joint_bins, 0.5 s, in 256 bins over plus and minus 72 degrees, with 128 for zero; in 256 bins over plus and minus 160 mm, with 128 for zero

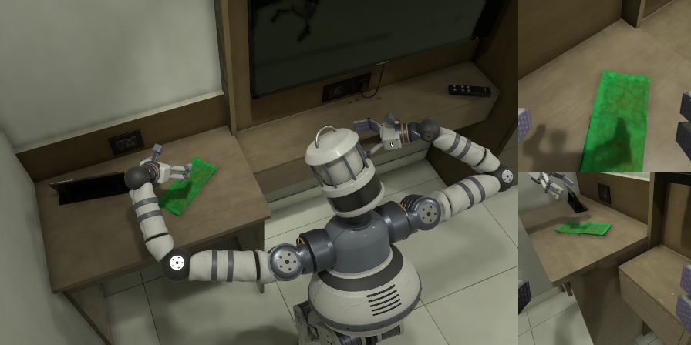R joints 154 93 81 138 127 44 -7, 344 -153 221, 46 82 -36, 84 -53 -13, 120. L joints 139 77 85 76 122 73 -41, 516 417 165, 56 -49 -67, -66 -75 -1, 120. Torso joints 365. Camera -494 500 1462, 55 -21 -81, -37 -93 -1

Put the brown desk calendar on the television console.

128 128 128 128 128 128 128 255 130 139 125 146 105 104 167 255 128
